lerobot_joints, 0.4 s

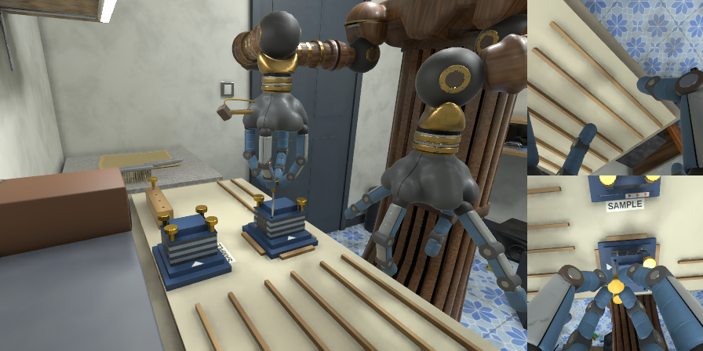R joints 6 88 -90 84 88 -91 -145, 659 149 189, 0 -1 -100, -73 -69 1, 19, tips 0 -18 179, 19 -1 180, 0 21 179, -19 1 178. L joints 77 95 -105 123 85 -74 50, 531 409 115, 0 0 -100, -100 -6 0, 88, tips 0 54 179, 146 0 158, 0 -54 179, -146 0 157. Torso joints 370. Camera 951 687 391, -42 -85 -31, -90 44 2
{"right_j1.pos": 6.0, "right_j2.pos": 88.2, "right_j3.pos": -89.5, "right_j4.pos": 84.1, "right_j5.pos": 88.0, "right_j6.pos": -90.7, "right_j7.pos": -145.3, "right_grip.pos": 10, "right_thumb_x.pos": 0.0, "right_thumb_y.pos": -18.0, "right_thumb_z.pos": 178.9, "right_index_x.pos": 19.3, "right_index_y.pos": -0.6, "right_index_z.pos": 179.6, "right_middle_x.pos": 0.0, "right_middle_y.pos": 20.7, "right_middle_z.pos": 179.1, "right_ring_x.pos": -19.3, "right_ring_y.pos": 0.7, "right_ring_z.pos": 178.5, "left_j1.pos": 76.7, "left_j2.pos": 94.7, "left_j3.pos": -105.4, "left_j4.pos": 123.2, "left_j5.pos": 85.4, "left_j6.pos": -74.2, "left_j7.pos": 49.8, "left_grip.pos": 45, "left_thumb_x.pos": 0.0, "left_thumb_y.pos": 53.9, "left_thumb_z.pos": 178.6, "left_index_x.pos": 145.9, "left_index_y.pos": 0.1, "left_index_z.pos": 157.5, "left_middle_x.pos": 0.2, "left_middle_y.pos": -54.0, "left_middle_z.pos": 178.6, "left_ring_x.pos": -145.7, "left_ring_y.pos": 0.1, "left_ring_z.pos": 157.2, "t1.pos": 370.2}

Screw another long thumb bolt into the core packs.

{"right_j1.pos": 5.8, "right_j2.pos": 87.8, "right_j3.pos": -89.8, "right_j4.pos": 83.7, "right_j5.pos": 87.6, "right_j6.pos": -90.7, "right_j7.pos": -145.5, "right_grip.pos": 2, "right_thumb_x.pos": 0.0, "right_thumb_y.pos": -6.2, "right_thumb_z.pos": 172.3, "right_index_x.pos": 0.5, "right_index_y.pos": -0.3, "right_index_z.pos": 169.0, "right_middle_x.pos": 1.4, "right_middle_y.pos": 1.6, "right_middle_z.pos": 168.9, "right_ring_x.pos": -2.4, "right_ring_y.pos": 2.0, "right_ring_z.pos": 169.5, "left_j1.pos": 76.7, "left_j2.pos": 94.7, "left_j3.pos": -105.4, "left_j4.pos": 123.2, "left_j5.pos": 85.4, "left_j6.pos": -74.2, "left_j7.pos": 49.8, "left_grip.pos": 45, "left_thumb_x.pos": 0.0, "left_thumb_y.pos": 54.6, "left_thumb_z.pos": 178.6, "left_index_x.pos": 146.4, "left_index_y.pos": 0.1, "left_index_z.pos": 157.1, "left_middle_x.pos": 0.2, "left_middle_y.pos": -53.6, "left_middle_z.pos": 178.8, "left_ring_x.pos": -145.5, "left_ring_y.pos": 0.1, "left_ring_z.pos": 157.9, "t1.pos": 370.2}
